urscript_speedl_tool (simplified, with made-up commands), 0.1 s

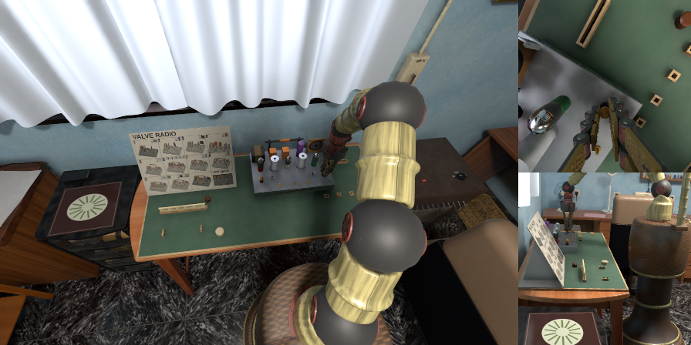R 309 862 616, 0 100 0, 65 0 -76, 13. Base. Camera 959, 0 82 57, 100 0 0

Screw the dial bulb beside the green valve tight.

speedl(in_tool([0.000, 0.000, 0.000, 0.00, 0.00, 0.00]), a=5)
rq_move(255)
set_base([0.000, 0.000, 0.00])
